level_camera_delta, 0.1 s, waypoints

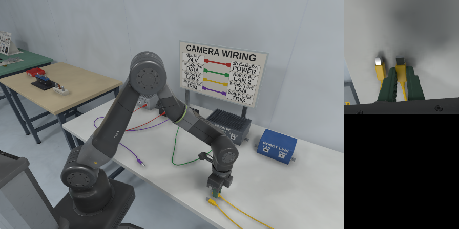R 165 699 491, -2 100 -3, 63 4 78, 14. Base. Camera 727, -1 54 84, 100 2 0

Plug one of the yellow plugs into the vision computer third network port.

R520460548500528500491 B500500500
